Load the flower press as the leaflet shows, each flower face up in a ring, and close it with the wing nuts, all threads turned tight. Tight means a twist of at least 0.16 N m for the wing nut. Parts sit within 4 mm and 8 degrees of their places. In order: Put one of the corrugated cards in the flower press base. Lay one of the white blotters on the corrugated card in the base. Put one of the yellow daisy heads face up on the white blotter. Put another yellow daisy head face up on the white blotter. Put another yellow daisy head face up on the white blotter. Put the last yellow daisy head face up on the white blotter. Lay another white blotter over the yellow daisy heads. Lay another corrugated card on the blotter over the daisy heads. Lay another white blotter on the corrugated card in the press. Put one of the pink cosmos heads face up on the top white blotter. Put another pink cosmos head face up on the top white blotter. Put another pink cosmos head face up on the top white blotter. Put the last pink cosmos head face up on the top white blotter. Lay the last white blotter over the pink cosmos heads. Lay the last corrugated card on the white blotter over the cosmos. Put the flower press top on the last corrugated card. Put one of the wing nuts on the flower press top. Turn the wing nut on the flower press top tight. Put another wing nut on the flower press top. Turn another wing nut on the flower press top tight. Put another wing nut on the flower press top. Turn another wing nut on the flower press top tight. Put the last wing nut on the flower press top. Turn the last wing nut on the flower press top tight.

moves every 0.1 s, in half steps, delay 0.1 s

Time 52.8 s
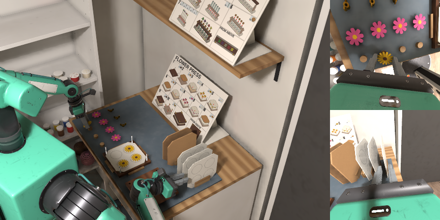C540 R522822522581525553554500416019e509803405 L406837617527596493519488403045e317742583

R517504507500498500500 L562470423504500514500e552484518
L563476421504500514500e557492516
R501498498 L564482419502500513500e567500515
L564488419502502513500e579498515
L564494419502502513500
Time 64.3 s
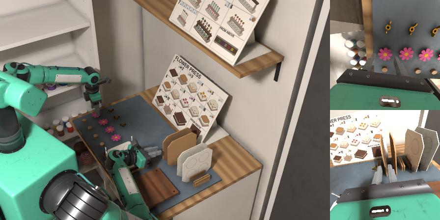C540 R494821560581526553555500416018e485811443 L411837643500600500545500411055e346744588

R527506517
R523504513
R515502506
hold
hold
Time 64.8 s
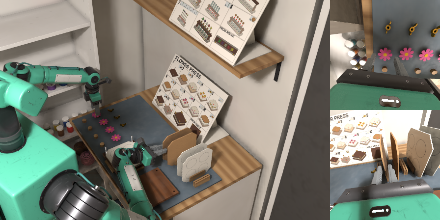C540 R499823564581526553555500416019e486809446 L411837643500600500545500411055e346744588

hold
R501498498500500500481
hold
R499498497
hold
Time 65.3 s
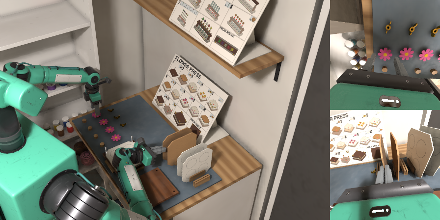C540 R500823564581526553555500416003e486809446 L411837643500600500545500411055e346744588

R492488493
R481472485
R463454472e502500497
R445438462
R435434456502500501500
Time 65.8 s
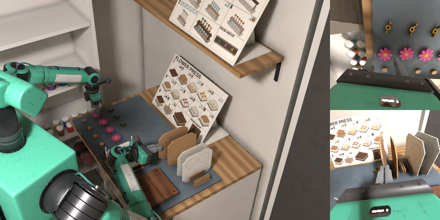C540 R495818561581526553555500417003e486810445 L411837643500600500545500411055e346744588

R427442450505500503500
R422450447505502503500
R419452445507502504500
R417460448512502507500
R417470456519502511500
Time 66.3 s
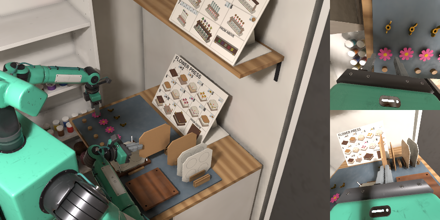C540 R473802547579527555555506417003e480813442 L411837643500600500545500411055e346744588

R425486469529502518500
R442506488536502525500
R459522504541502530500
R469530515542502531500
R474534517544502532500
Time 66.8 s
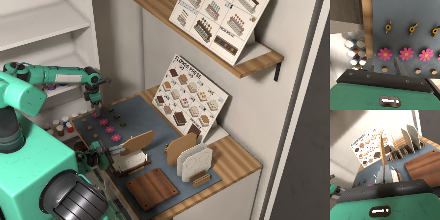C540 R457802543575526561548543423003e468818438 L411837643500600500545500411055e346744588

R478534519544502532500e482508487
R478532519542500531500
R478532519542500531500
R479534518544502532500
R479534518544502532500
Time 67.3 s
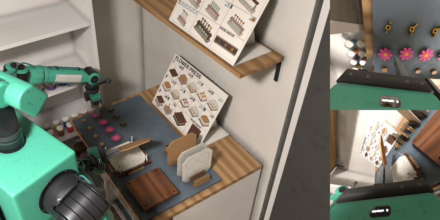C540 R450812550569520569528581449003e462821434 L411837643500600500545500411055e346744588

R480532519542502531500
R479534518542502531500
R479532518541502530500e485500510
R481528517537500528500
R489520512529500521500
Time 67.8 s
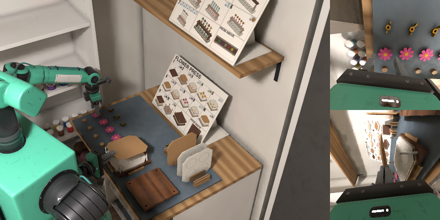C540 R445821555567510574501599485003e456822434 L411837643500600500545500411055e346744588

R493510505516500512500
R497502498507500504500
hold
hold
R501498498
hold
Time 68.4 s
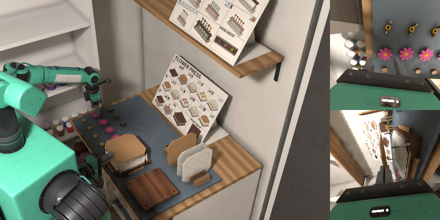C540 R443824557566507575494600496003e454822435 L411837643500600500545500411055e346744588

hold
hold
R499512497498502499500
R500530496
R500538496498502499500
R500536496
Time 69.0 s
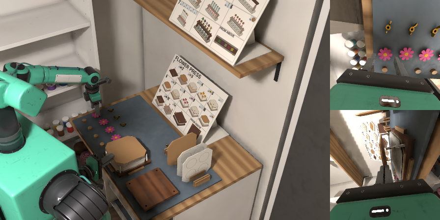C540 R443828557567508574494600495003e453822435 L411837643500600500545500411055e346744588

R499526497
R501516498
R501506498
hold
R499498497
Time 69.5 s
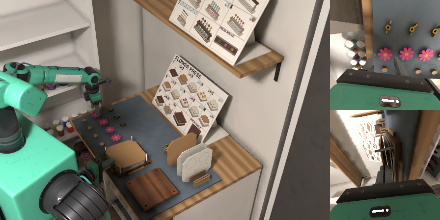C540 R443833557567508574494600494003e453822435 L411837643500600500545500411055e346744588

hold
R499498497500500500510
R499498497500500500506
R498498495
R486498488
R472494480
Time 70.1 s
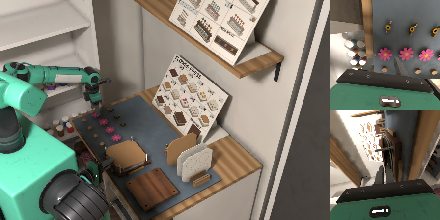C540 R443833557567508574494600494008e452822435 L411837643500600500545500411055e346744588

R472468480491500492500
R485442482479500484500
R510432483469498478500e514498499
R536436477460498473500
R560452467459498470500
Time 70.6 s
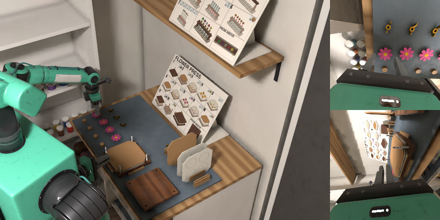C540 R440822552568513572507597476008e451823432 L411837643500600500545500411055e346744588

R575470457459498470500
R584478453458498469500
R587482452459498467500e573492472
R587484452460498468500e575488473
R589484452459498470500e573484472
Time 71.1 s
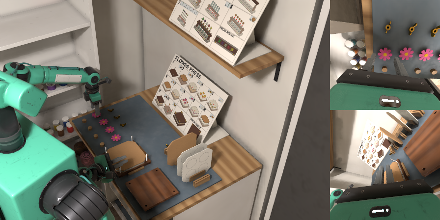C540 R461815540571521567533574442008e467822425 L411837643500600500545500411055e346744588

R588484451458498469500e571480471
R588484451458498469500e571476471
R591488457459500470500e573472477
R593498470459500470500
R594512496463498472500
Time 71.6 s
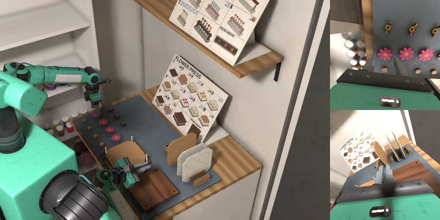C540 R486812529576526559550534421008e487816416 L411837643500600500545500411055e346744588

R591526517467498477500
R580534529473500483500
R566534530478500485500
R538522522487498490500
R517510510
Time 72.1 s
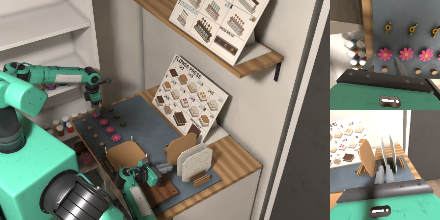C540 R507820535581526553555502416008e499809419 L411837643500600500545500411055e346744588

R504502500498500499500
hold
hold
hold
R510502503502500501511
R520506509
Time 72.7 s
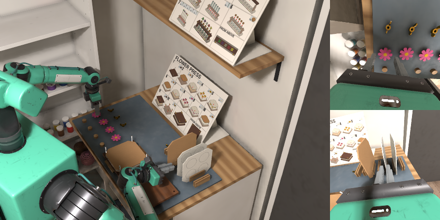C540 R508821536581526553555500416008e500809420 L411837643500600500545500411055e346744588

R529508514500500500500
R530508517
R524504514
R514502508
R506500501
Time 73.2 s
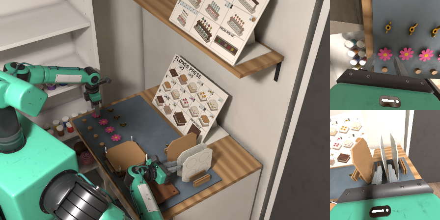C540 R515823540581526553555500416019e501808422 L411837643500600500545500411055e346744588

hold
hold
hold
R499500497500500500481
hold
hold
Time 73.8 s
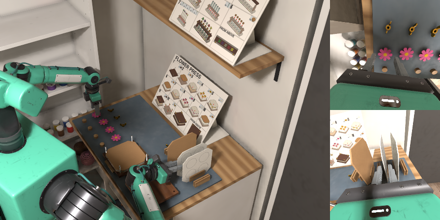C540 R515823540581526553555500416019e501807422 L411837643500600500545500411055e346744588

hold
R493488492 L500506496
R479470484 L500524496
R463452472 L500530496
R447438463502500501500 L499522497
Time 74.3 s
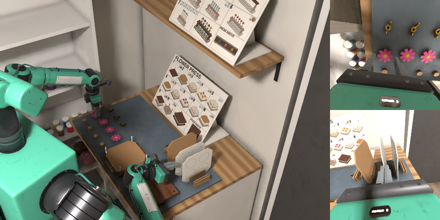C540 R512819538581526553555500416001e501807422 L411841643500600499545500411055e347746588

R433434455503500502500 L499508497
R425440451505500503500
R420450446505500503500e480514495
R419454445505502503500e476516498
R417458451510502506500 L501498498
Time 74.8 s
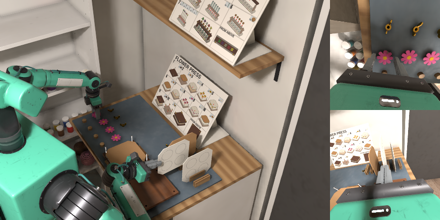C540 R493804526580527554555504417001e498810418 L411843643500600500545500411055e348748587

R410466461517502510500
R414484481527502517500
R427506512536502525500 L499496497
R444524535542502531500
R454532545544502532500
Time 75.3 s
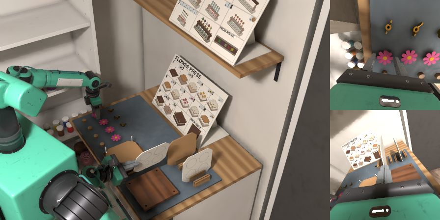C540 R471800522576526559551532420001e484817419 L411843643500600500545500411055e348748587

R458534550545502530500
R458534550544502532500
R456534549544502532500e461508520
R456534549544502532500
R458534550542500531500
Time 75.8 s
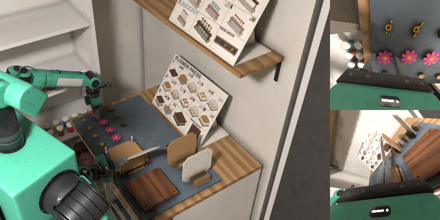C540 R460810536571521567533575442001e471821422 L411843643500600500545500411055e348748587

R459534548542500531500
R459532548544502532500
R459532548544502532500
R461532545541500530500
R466528540537500528500
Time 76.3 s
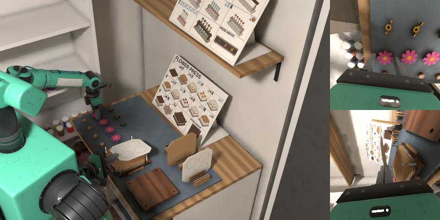C540 R449819551567512573506597478001e459823429 L411843643500600500545500411055e348748587

R474520529529500521500
R486510517516500512500
R494504506506500506500
hold
hold
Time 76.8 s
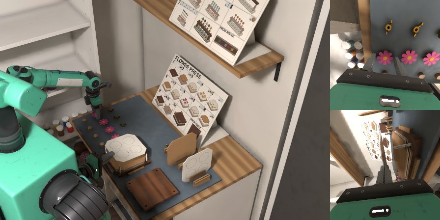C540 R444823557566508574493600496001e453822434 L411843643500600500545500411055e348748587

hold
R499514497e505498507
R499530497
R501536498498500499500
R501534498
R499526497
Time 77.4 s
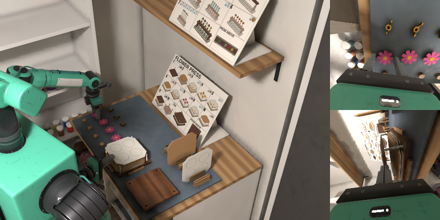C540 R444829557566508574494600495001e454822434 L411843643500600500545500411055e348748587

R499516497
R501506498
hold
hold
R500498496
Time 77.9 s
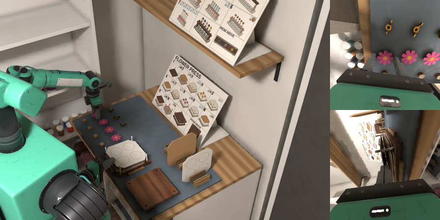C540 R444833557566508574494600495001e453822434 L411843643500600500545500411055e348748587

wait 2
R499498497502502501510 L499498497500500500487
R501498498502502501507
R501498498500500500500
L502496497
R491498492 L503484495
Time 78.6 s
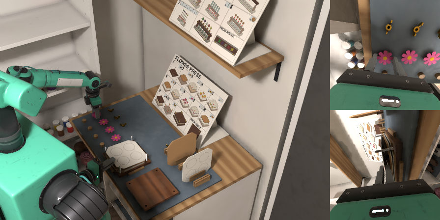C540 R444833557567508574493600495006e453822434 L411843643500600500545500411046e348748587

R476498482 L504464493
R469480478493500496500 L514452476
R476448482482498487500 L532454447e493472505
R501430482471498479500 L551460426e504474505
R532432472463498472500 L559466421500500500500e510482503
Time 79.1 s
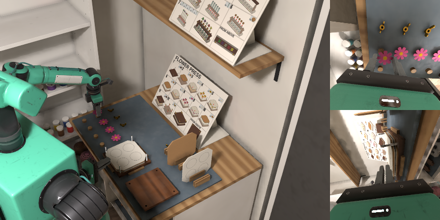C540 R439828554567510574498599488006e450823432 L415835638500600500545500411046e345743588

R559446460460498468500 L560474419e517488503
R579466450459498467500 L561480417e524492502
R590478443459498470500e573496463 L560484414
R591484441461498471500e577490461 L560490414
R591484441461498471500e575486460 L559494416
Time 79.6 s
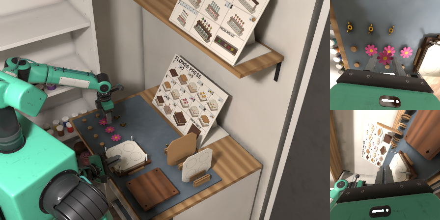C540 R452817544569518570521587456006e463823425 L430829618500600500545500411046e350739589

R593486440459498470500e575484460 L559498416500500500500
R593486440460498468500e576478458 L560498414
R592484439462500469500e576472458 L562498415
R594486443461500471500 L561500417
R597492451459498470500 L558504418
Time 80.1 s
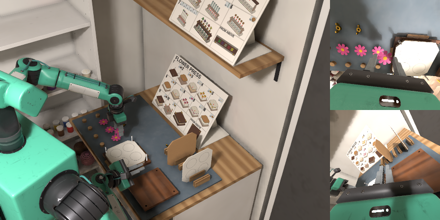C540 R480813527574525563545552427006e485817412 L448829594500600500546500411046e362739588

R597504470461498471500 L546516434
R597520495464500475500 L527536460
R589530521467500477500 L510542483
R574536535474498481500 L500530496
R553530532482498487500 L498512499
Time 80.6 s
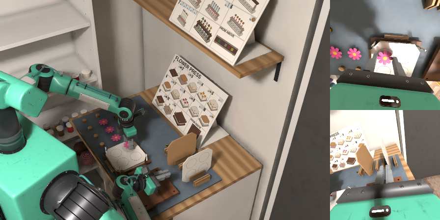C540 R506816522579526555554511417006e501808408 L458836580500600500546500411046e373745585

R527516517491500492500
R509504505
hold
L498498499
R498500499
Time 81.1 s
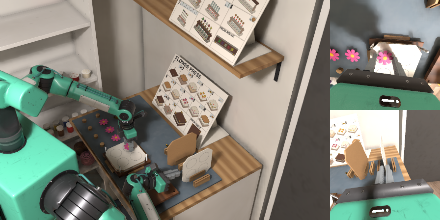C540 R514821527581526553555500416006e504806411 L458837579500600500545500411046e373746585

hold
hold
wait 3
R496498500 L498500499
hold
R498498499
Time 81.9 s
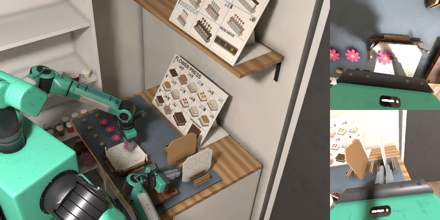C540 R514821527581526553555500416006e504807411 L458838580500600500545500411046e373746585

L498498499
hold
L498498499500500500510
L498498499500500500509
hold
hold
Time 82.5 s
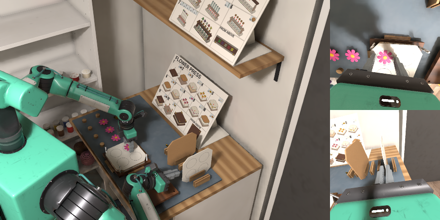C540 R513821527581526553555500416006e504807411 L458838580500600500545500411055e373746585

L498494499
L498476499e501486503
L495458504e499474506
L477456528
L457464556
L444480571
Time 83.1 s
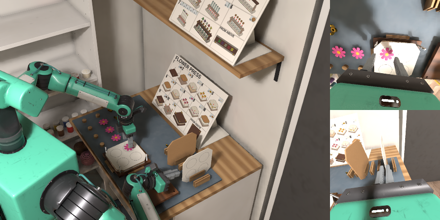C540 R514821527581526553555500416006e504807411 L457832581500600500545500411055e370742586

L440494578e454492508
L439500580e453494506
L441500579e459496504
L442506578
L442510578
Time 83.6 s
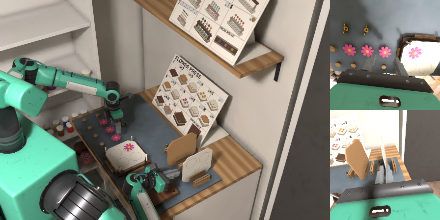C540 R513821528581526553555500416006e504807411 L440829604500600500545500411055e356739589

L441514577
L443516576
L448520567e488510498
L457522556e501510498
L475518532
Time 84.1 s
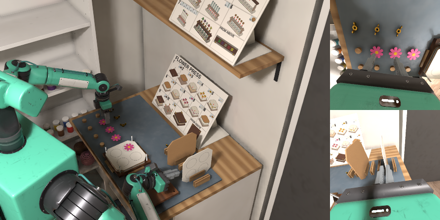C540 R513821528581526553555500416006e504807411 L425834625500600499545499411055e348742588

L492512509
L499506497
hold
hold
hold
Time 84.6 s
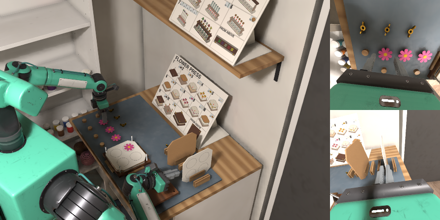C540 R513821528581526553555500416006e503806411 L422837629500600500545500411055e348743588

hold
hold
hold
L502496497
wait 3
L500516496
L502532497
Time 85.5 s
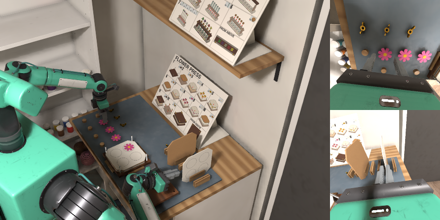C540 R513821528581526553555500416006e503806411 L422837629500600500545500411055e348743588

L501530498
L501516498
L499504497
hold
hold
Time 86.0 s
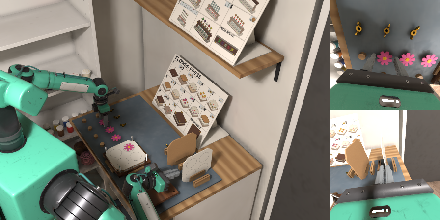C540 R513821528581526553555500416006e503806411 L422843629500600500545500411055e350747587

L499498497
L499498497500500500487
hold
hold
hold
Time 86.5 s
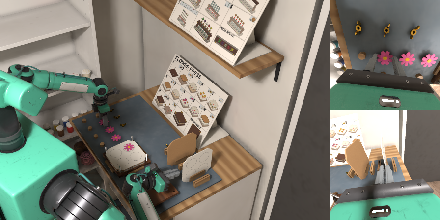C540 R513821528581526553555500416006e503806411 L422843629500600500545500411046e350747587

L499494497
L502476497
L506458490500498500500
L523452463500494500500
L544458435500490500500e513476505
L554464420500488500500e525478505
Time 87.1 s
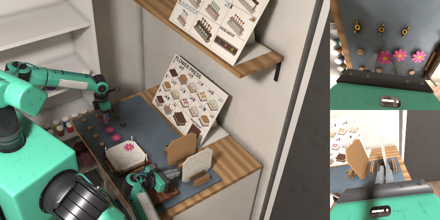C540 R513821528581526553555500416006e503806411 L426835624500600500548500412046e348743588

L558470418500488500500
L556476417500486500500
L556482417500486500500
L556488417500488500500e548500497
L559492416500488500500e551502495
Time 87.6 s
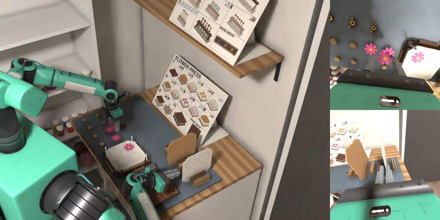C540 R513821528581526553555500416006e504807411 L441829602500600501559500419046e355740588

L559496416498488499500e557502493
L557498415498488499500
L556498417500486500500
L556498417500486500500
L555502419500488500500
